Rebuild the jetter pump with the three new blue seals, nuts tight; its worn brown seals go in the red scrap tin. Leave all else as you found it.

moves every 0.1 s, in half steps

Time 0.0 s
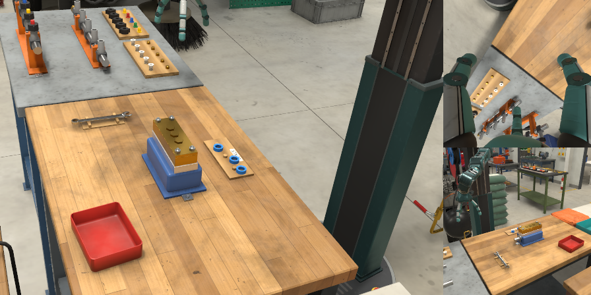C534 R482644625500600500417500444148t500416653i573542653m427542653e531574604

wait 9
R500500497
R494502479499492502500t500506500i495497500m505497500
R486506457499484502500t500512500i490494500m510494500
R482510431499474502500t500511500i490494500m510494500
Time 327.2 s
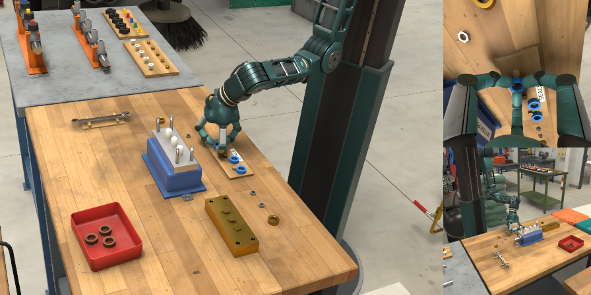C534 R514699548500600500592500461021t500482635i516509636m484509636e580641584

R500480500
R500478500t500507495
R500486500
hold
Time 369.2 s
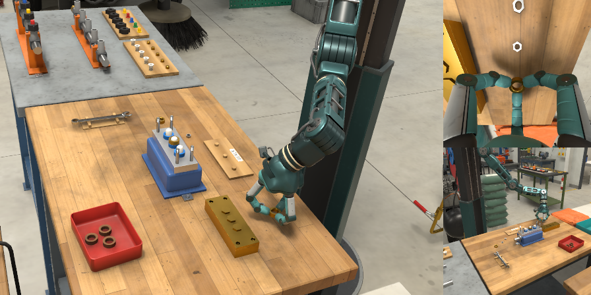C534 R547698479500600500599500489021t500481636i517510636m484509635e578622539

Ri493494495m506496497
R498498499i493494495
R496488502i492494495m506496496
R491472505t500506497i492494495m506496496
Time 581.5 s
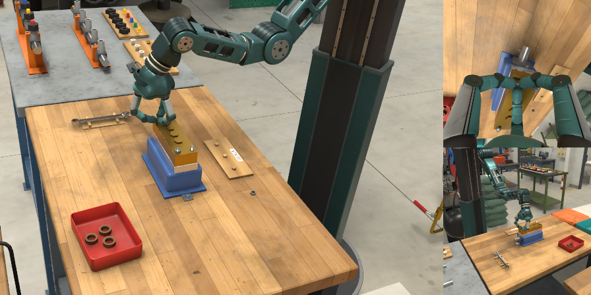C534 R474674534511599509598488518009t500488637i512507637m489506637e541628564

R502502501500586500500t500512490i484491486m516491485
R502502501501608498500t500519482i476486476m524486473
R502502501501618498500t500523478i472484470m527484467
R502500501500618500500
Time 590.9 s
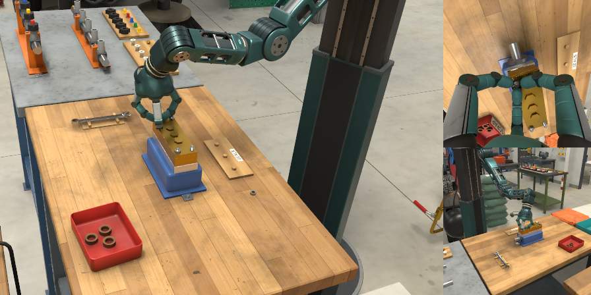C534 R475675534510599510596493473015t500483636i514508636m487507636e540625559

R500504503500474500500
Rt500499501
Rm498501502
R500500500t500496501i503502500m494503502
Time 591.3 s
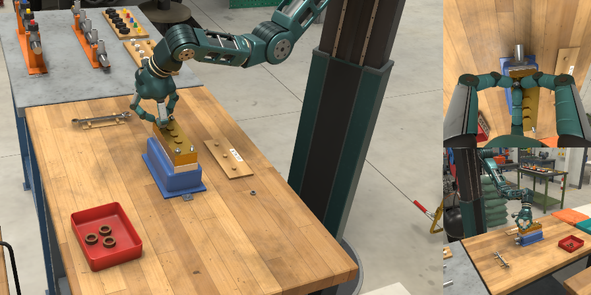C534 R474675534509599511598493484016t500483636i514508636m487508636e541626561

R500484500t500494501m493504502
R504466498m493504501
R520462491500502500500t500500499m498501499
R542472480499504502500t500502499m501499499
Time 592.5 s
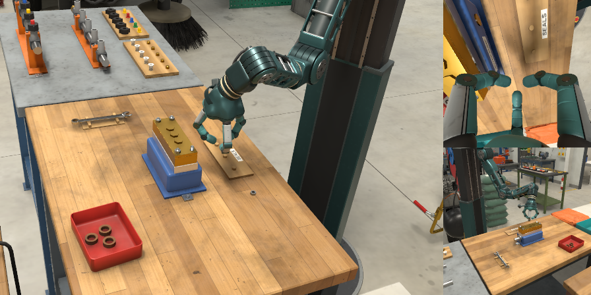C534 R517677513503600503595498468024t500479636i517510636m482510637e565638558

R587550458495510503500
R581558461497508503500
R571568468499508502500
R554574475497506500500
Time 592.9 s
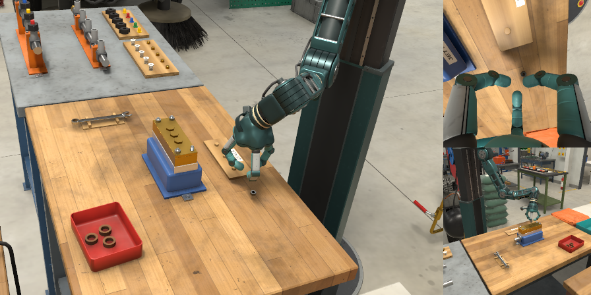C534 R533691505501600501592500462024t500479636i517510636m482510637e574640558

R534566484497504500500
R516550493
R505526497
hold
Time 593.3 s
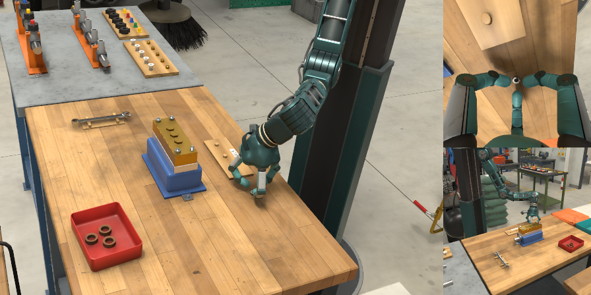C534 R537700504501600500592500461024t500479636i517510636m482510637e576640558

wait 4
R497500500
hold
hold
hold
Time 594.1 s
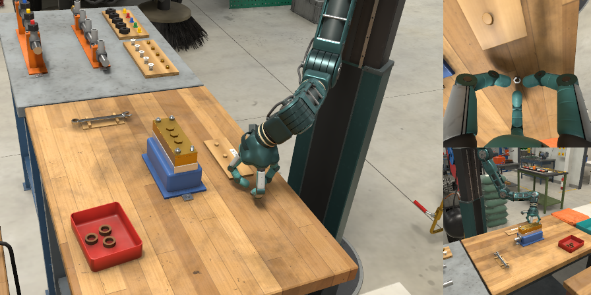C534 R536700504501600500592499461024t500479636i517510636m482510637e576640558

R500506500
R498516499
R498520499
R500518500
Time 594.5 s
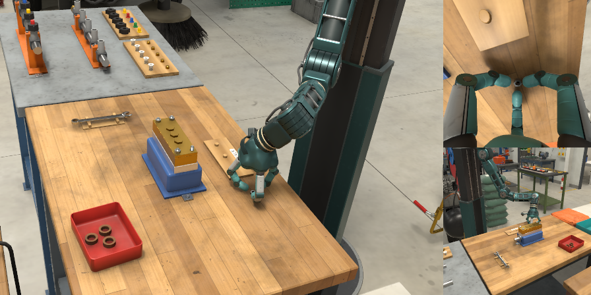C534 R536703503501600500592499461024t500479636i517510636m482510637e576640558

R500510500
hold
R500500500
hold
Rt500502500i498499500m503499500
Rt500505500i496498500m504497500
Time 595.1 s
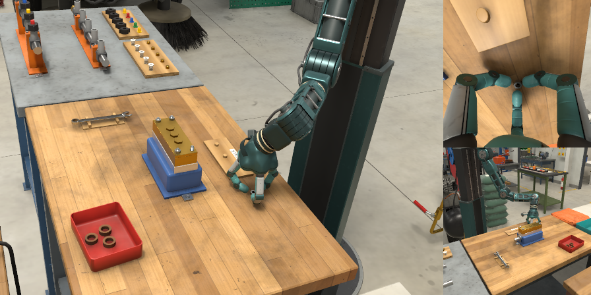C534 R536704503501600500592499461022t500481636i516509636m483510637e576640558

Rm504497500
Rt500504500i496498500m505497500
Rt500504500i496498500m505497500
Rt500504500i496498500m505497500
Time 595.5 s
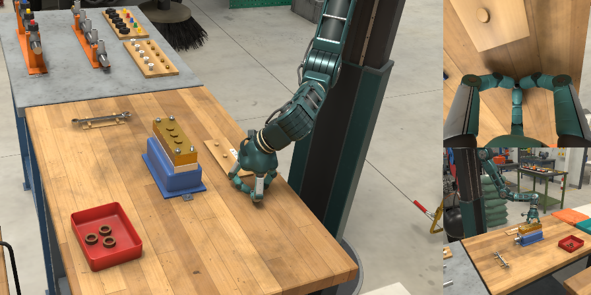C534 R536704503501600500592499461010t500486637i512507636m489506637e576640558

Rt500504500i496498500m505497500
Rt500500499i498499499m502499498
Rt500502497i496498496m504498495
hold
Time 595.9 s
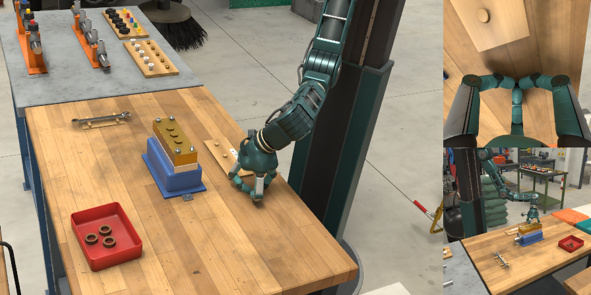C534 R536704503501600500592499461008t500487636i511506636m490506636e576640558

R500500500i497498497m503498497
R500496500t500502499i497498498
R500490500
R500486500
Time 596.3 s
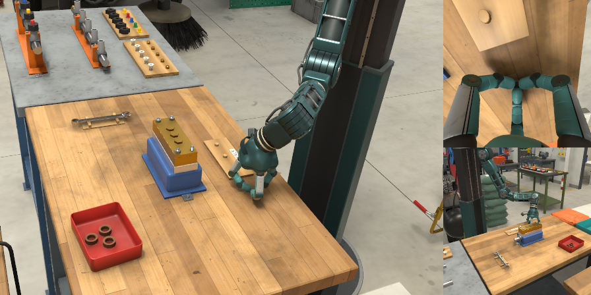C534 R536702503501600500592499461008t500487636i511506636m490506635e576640558

R500484500
R500484500
R500486500
R500492500
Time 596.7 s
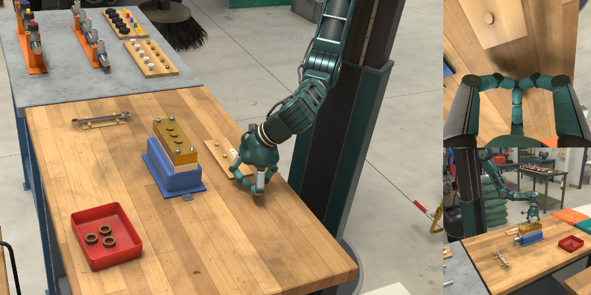C534 R536699503501600500592499461008t500487636i511506636m490506635e576640558

hold
hold
R490482500500494500500t500503498i496497497m504498498
R479464501500486500500t500505497i493495495m507496496
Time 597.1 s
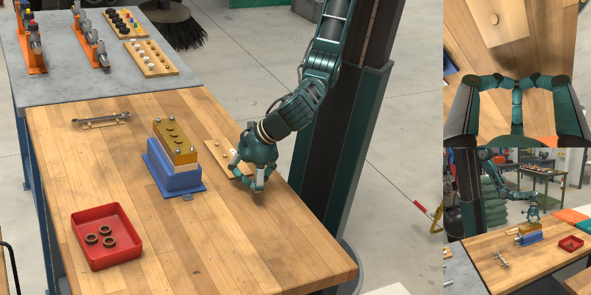C534 R535697503501600500593499464008t500487636i511506636m490506636e576640558

R465450502500474500500t500506496i491494493m508495494
R449440502500464500500i491494493
R438434500500454500500i491494493
R432434501500450500500i491494493
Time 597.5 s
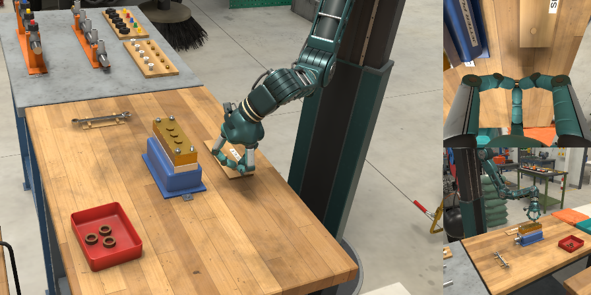C534 R523683504501600500600499493008t500487636i511506636m490506636e572640559

R428436503499446502500i491494493m508495494
R425438503499444502500
R424444505502444501500
R425452503502444501500
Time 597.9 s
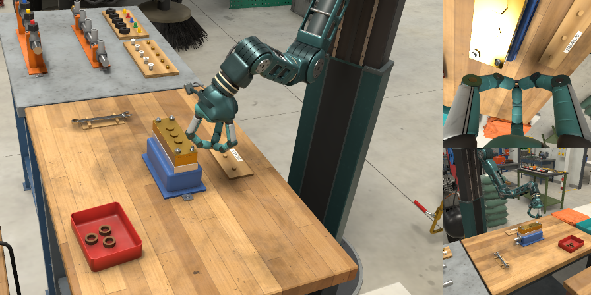C534 R507670504500600501594499534008t500487636i511506636m490506636e563637558

R433468502500450500500
R443488503500460500500
R465510502500474500500
R486524501499488502500
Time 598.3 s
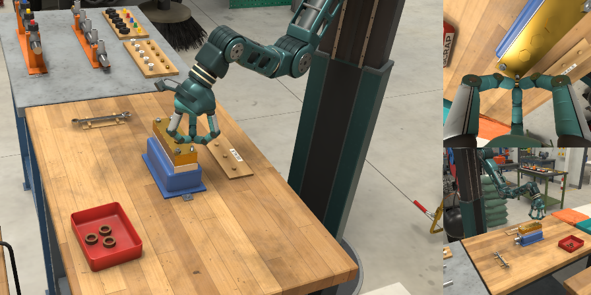C534 R497669504500600501582499557008t500487636i511506636m490506636e555633558

R499520502499496502500
hold
hold
hold
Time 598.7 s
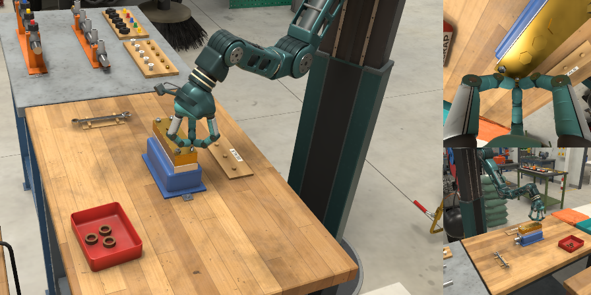C534 R497671505500600500582500558008t500487636i511506636m490506636e556634559

R500502500t500508495i489493491m510494493
R500504500t500511492i486491487m514491488
R501506498i485490487m514491488
Ri485490487m514491488
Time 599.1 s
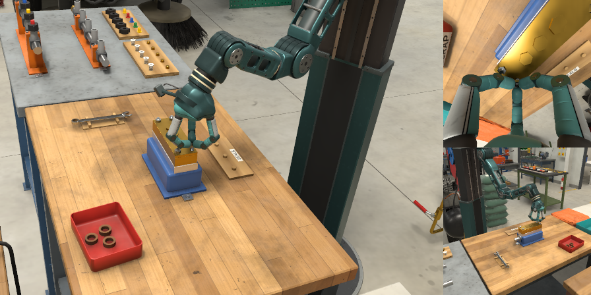C534 R497672505500600500582500558008t500487636i511506636m490506636e556634559

Ri485490487m514491488
R503504500i485490486m514491488
R502504501i485490486m514491488
R500504503i485490486m514491488
R500508503i485490486m514491488
R500510500i485490486m514491488
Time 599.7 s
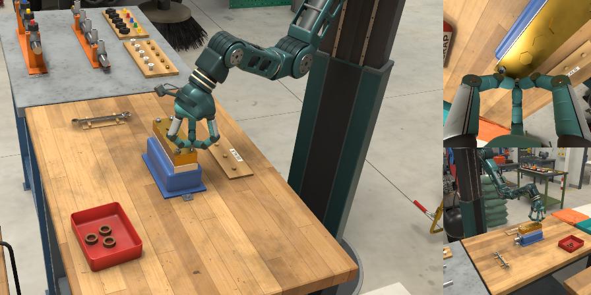C534 R497672505500600500582500558008t500487636i511506636m490506636e556634559

R500512500i485490486m514491488
R502516501i485490486m514491488
Ri485490487
Ri485490487m514491489
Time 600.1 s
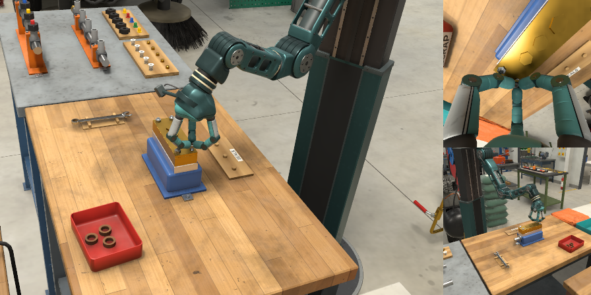C534 R497673505500600500582500558008t500487636i510506635m490506636e556635559

Rt500512491i486490487m514491488
Rt500511492i486490487m514491488
R497506500501504498500i486490487m514491488
R497506497501520498500i486490487m514491488
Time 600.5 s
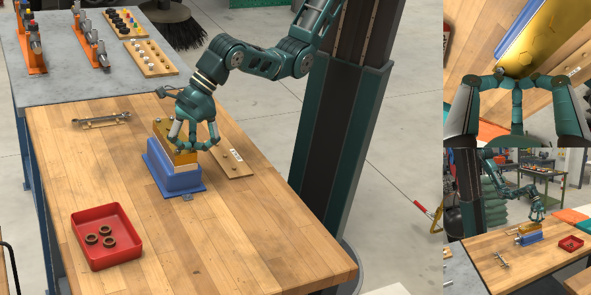C534 R497673505500600500582500557008t500487636i510506635m490506636e556635559

R497506497500542500500i486490487m514491488
R497506497500574500500i486490486m514491488
R497506497501604498500i486490487m514491488
R497506497501616498500i486490487m514491488
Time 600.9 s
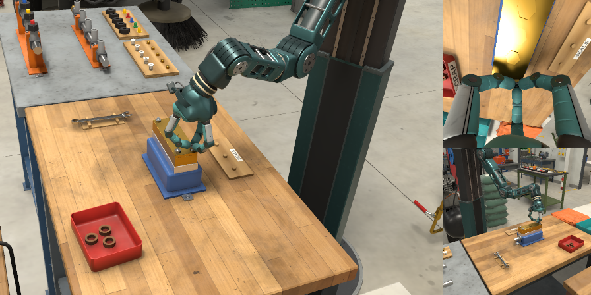C534 R497673505501600500600499508008t500487636i511506635m490506636e556632554

R497506497503618500500i486490486m514491488
R496506499503620500500i486490486m514491488
R497506500500620500500i486490486m514491488
R497506500500620500500i486490486m514491488
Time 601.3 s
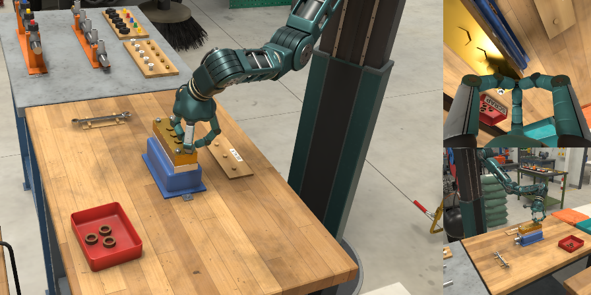C534 R497673504500600499569499428008t500487635i511506635m490506636e550621543

R497506500503612500500i486490486m514491488
R499504502503570500500i486490486m514491488
R499504502501526498500i486490486m514491488
Ri486490486m514491488
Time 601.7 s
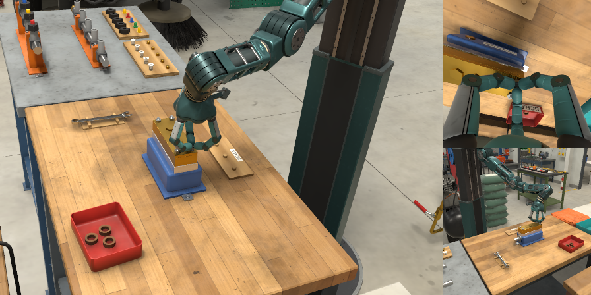C534 R497673504500600500523500403008t500487635i511506635m490506636e543611538

Ri486490486m514490488
Rt500509494i489492490m511493491
Rt500503498i496497497m504497497
R499504502501494498500t500499500i501500500m499500500
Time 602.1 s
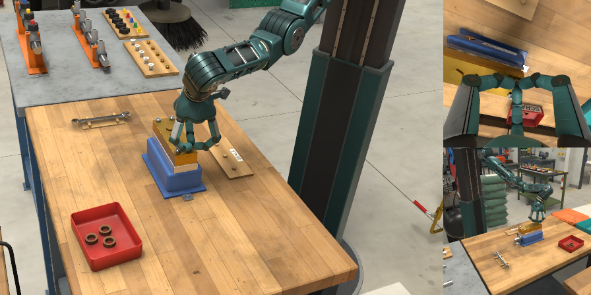C534 R497673504500600500523500403008t500487635i511506635m490506636e543610538

R499504502501478498500t500498500
R499502502502458501500t500497500i502501500m498501500
R500502500502426501500
R501502498502396501500t500499500i501501500
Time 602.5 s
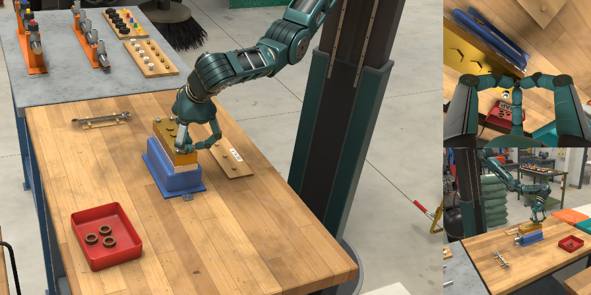C534 R497674504500600501562500421012t500484635i513507635m488507636e547617540

R502500501500384503500
R500500503502384504500t500501500
R500500503502384504500
R500500503500384503500m498501500
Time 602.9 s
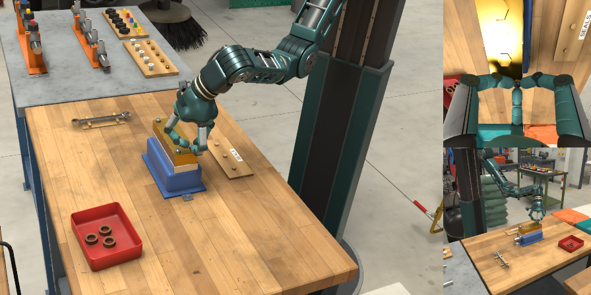C534 R497674504497600501600503498013t500485635i513508636m488507636e556631552

R499500502499384504500t500499501
R499500502499390504500i501500501m498501501
R499500502497432503500
R497500500499476502500
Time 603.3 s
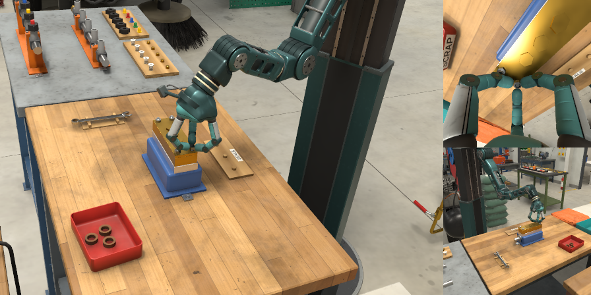C534 R497673505495600497582505557015t500484636i514508636m486508636e558636561

hold
hold
hold
hold
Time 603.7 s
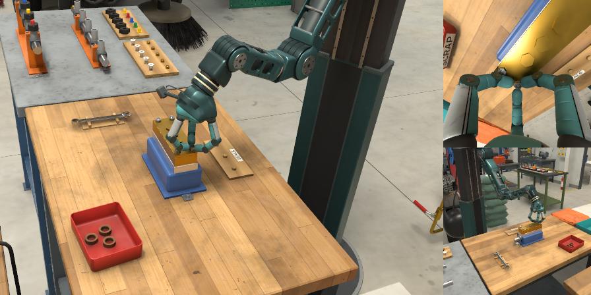C534 R497674504495600497582505558015t500484636i514508636m486508637e558636561

R502500501
R503500503
hold
hold
hold
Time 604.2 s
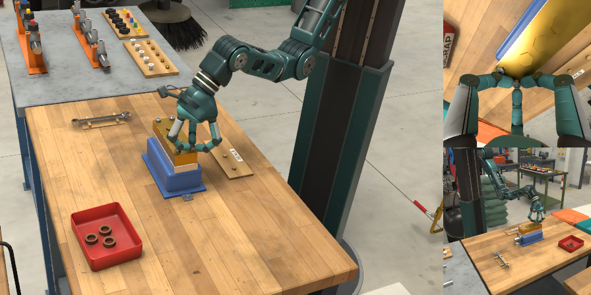C534 R497674505495600497582505558015t500484636i514508636m486508637e558636561

Rt500505500i496498500m504497500
R500500497500506500500
R500500497500530500500t500505500i496497500m505497500
R501502498500556500500t500503498i494497496m505497496
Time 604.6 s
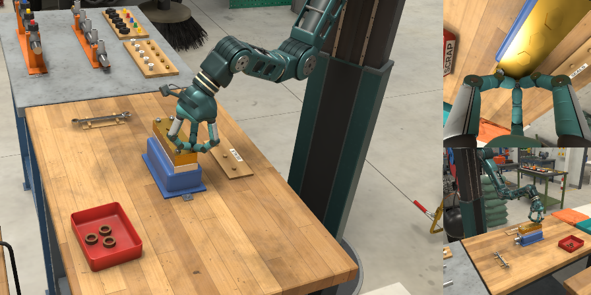C534 R497673505495600498590505544009t500488637i511507637m489506638e559636560

R503502500501584498500t500512490i483490484m517490484
R501502498501608498500t500520482i474485471m525485471
R500502497500618500500t500522480i473484468m527484468
R500502497500618500500
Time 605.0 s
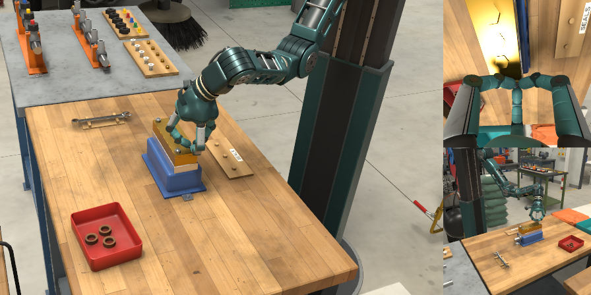C534 R497674505496600501594504467008t500488636i511506636m490506636e556630551

R500502497500618500500
R500502497503616500500
R500502497503600500500
R500502497500584500500
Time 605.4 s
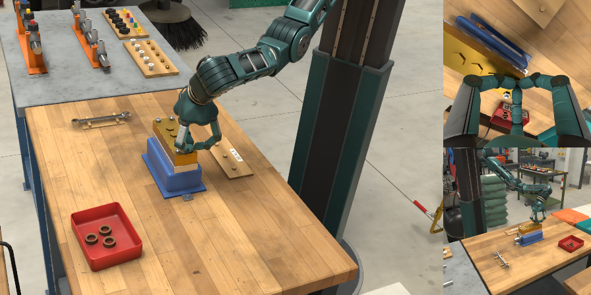C534 R497674505497600505542505409008t500488636i511506636m490506636e547615538

R500502497498574499500
R501500498500548497500
R501500498501520498500
hold
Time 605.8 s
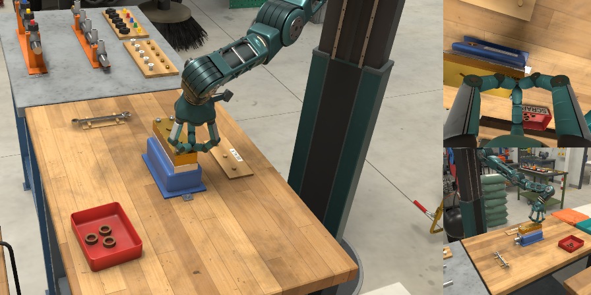C534 R497674505499600505513505401008t500488636i511506636m490506636e541603534

hold
R501500498498498499500t500518485i476486476m524486476
R501500498498496499500t500508495i489494492m511494492
R501500498500496500500t500499500i499500500m501500500
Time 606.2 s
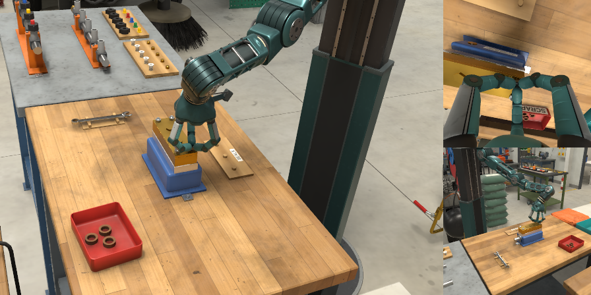C534 R497674505499600505515505401007t500488636i511506637m490506637e541604534

R501502498500492500500i501501500m499501500
R501502498500472500500t500498500i502501500m498501500
R500502500500446500500t500497500i503502500m497502500
R500502500500416500500t500497500
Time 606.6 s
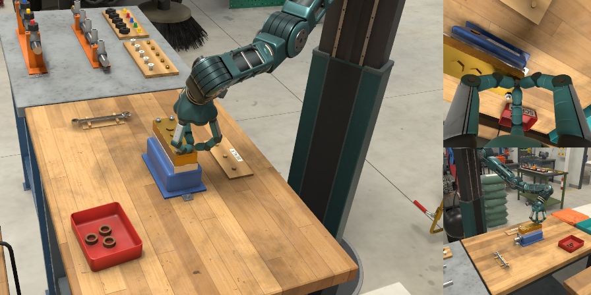C534 R497674504498600504543504410013t500485636i513507637m487507637e545611537

R500502500500394500500
R502502501500384500500t500499500
R503500503502382501500
R502500504502380501500
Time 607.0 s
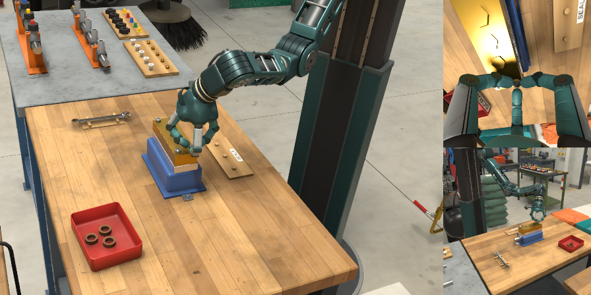C534 R497674504496600502597504475015t500483636i514508637m487508637e555628548

R499500504500382500500m499500500
R497500503499382502500
R499500502499390502500
R499500502499432502500
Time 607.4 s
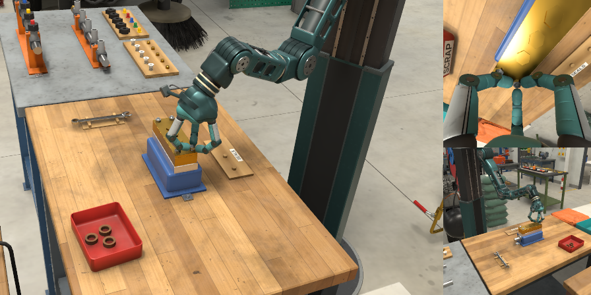C534 R497674504495600498584505554016t500483636i514508637m486508637e559636560

hold
R500500500500496500500
hold
R500500500
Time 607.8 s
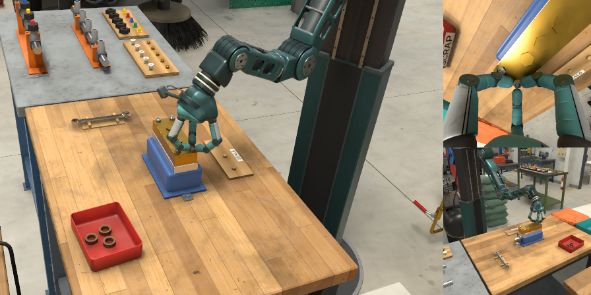C534 R497674504495600497581505558016t500483636i514508637m486508637e558636561

Rt500503500i497498500m503498500
Rt500505500i495497500m505497500
R500502500498508499500
R501502498498532499500t500504500i500500499m505497499
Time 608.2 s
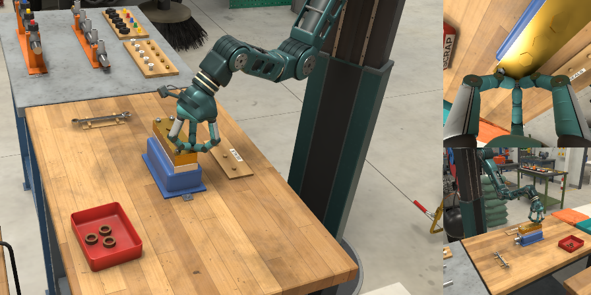C534 R497674505496600497585505553009t500487637i511506637m489506638e558636561

R501502498501560498500t500503497i493496495m507496495
R501504498501588498500t500511491i483490485m516491485
R501504498501608498500t500509493i485491489m514492488
R501502498502616501500t500510493i485491488m514492488
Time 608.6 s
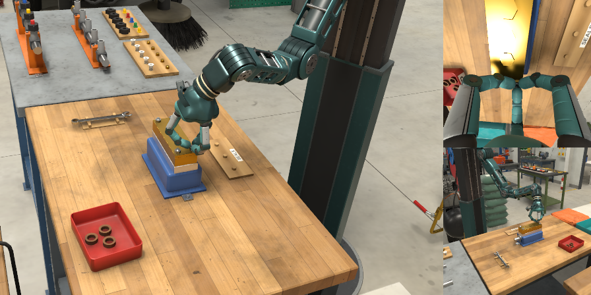C534 R497674505496600500599504487008t500488636i511506637m490506637e558633554

R501502498502618501500
R500502497501618498500t500511492i484491487m515491487
R500502497501616498500m516491486
R500502500502598501500i483490486
